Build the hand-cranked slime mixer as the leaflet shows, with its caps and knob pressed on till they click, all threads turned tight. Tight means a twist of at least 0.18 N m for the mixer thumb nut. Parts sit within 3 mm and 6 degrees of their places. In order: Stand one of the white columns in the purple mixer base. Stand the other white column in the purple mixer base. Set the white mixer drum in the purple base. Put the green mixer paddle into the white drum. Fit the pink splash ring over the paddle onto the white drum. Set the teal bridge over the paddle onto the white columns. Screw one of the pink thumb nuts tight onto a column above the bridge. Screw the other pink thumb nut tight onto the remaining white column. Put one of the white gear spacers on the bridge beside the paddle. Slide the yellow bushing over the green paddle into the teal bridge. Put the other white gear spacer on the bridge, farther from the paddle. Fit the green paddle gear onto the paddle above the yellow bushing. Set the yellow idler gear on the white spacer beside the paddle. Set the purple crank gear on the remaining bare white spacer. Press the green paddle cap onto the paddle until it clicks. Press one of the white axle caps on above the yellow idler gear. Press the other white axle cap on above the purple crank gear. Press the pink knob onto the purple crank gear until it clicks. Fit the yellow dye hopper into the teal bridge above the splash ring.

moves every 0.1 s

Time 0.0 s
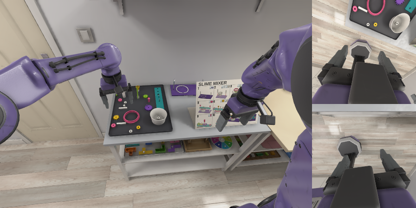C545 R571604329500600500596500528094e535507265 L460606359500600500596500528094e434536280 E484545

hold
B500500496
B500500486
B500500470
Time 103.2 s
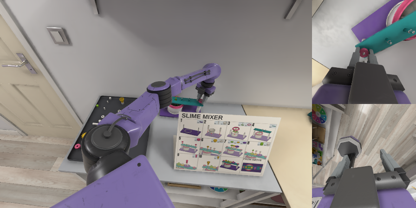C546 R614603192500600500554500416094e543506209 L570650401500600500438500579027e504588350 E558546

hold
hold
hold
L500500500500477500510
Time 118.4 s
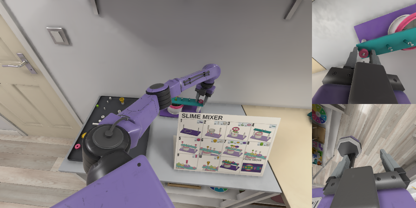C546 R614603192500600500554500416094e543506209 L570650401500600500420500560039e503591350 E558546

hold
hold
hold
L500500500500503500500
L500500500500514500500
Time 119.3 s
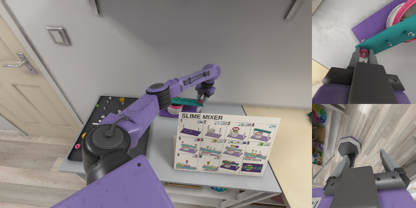C546 R614603192500600500554500416094e544506209 L570650401500600500435500576027e503591350 E558546

hold
hold
L500500499500502500513
hold
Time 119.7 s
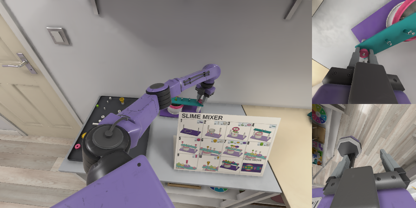C546 R614603192500600500554500416094e544506209 L570650401500600500436500577039e503591350 E558546

hold
hold
hold
hold
L499490500
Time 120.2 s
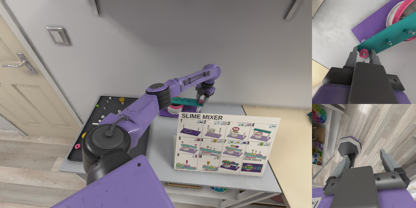C546 R614603192500600500554500416094e544506209 L570650401500600500437500578039e503591350 E558546

L497480500500498500500e493496504
L485467497500493500500e473497511
L471463492500487500505
L457470488500481500500
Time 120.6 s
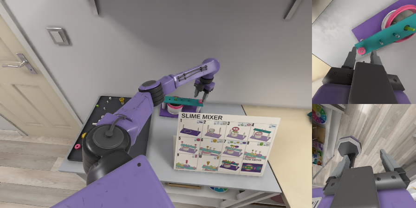C546 R614603192500600500554500416094e543506209 L564640400501600501431500572044e496590353 E558546

L448482486500477500500
L443494484499475500500
L442501483498475501500e434493506
L441507483498475501500e436491501
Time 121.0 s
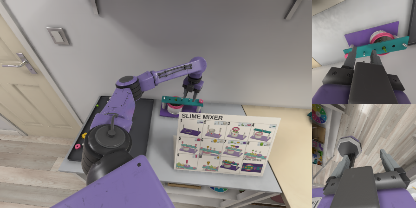C546 R614603192500600500554500416094e544506208 L547638394501600501414500551044e473588357 E558546

L442512483498474501500e438489496
L441517483499474500500e440485493
L442520483499474500500
L442523483499474500500
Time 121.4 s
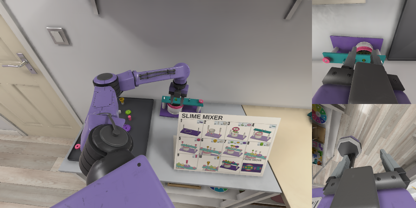C546 R614603192500600500554500416094e544506208 L528643389501600501403500524044e453583355 E558546

L442525484499475500500
L444530484499475500500
L448533486499477500500
L458531488499481500500
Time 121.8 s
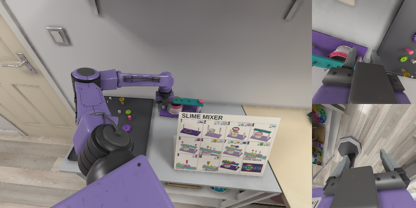C546 R614603192500600500554500416094e544506209 L510653384500600501400501496044e438574350 E558546

L469524491499487501500
L482514495499493501500
hold
L498501500500499500500
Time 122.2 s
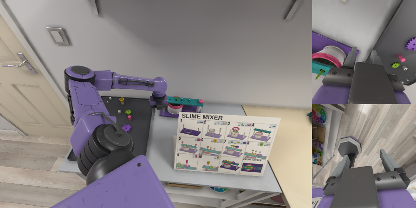C546 R614603192500600500554500416094e544506209 L504658382500600500401500487044e434571348 E558546

L500500500
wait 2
B500500504
B500500516
B500500534
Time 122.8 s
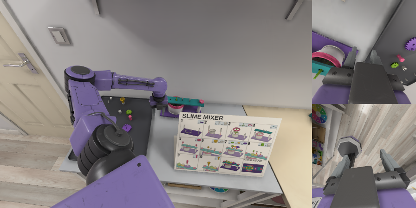C546 R614603192500600500554500416094e543506209 L504658382500600500401500487044e434571348 E558546

R500500501 L498500500 B500500552
R499499502 B500500564
L497500500 B500500571
L498500500 B500500572
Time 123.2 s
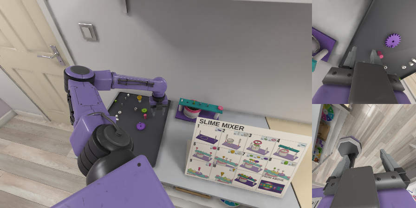C546 R614603192500600500554500416094e544506208 L503658382500600500401500487044e434571347 E558546

R500500500 B501500568
B501500558
L501500500 B501500544
L502500500 B501500527
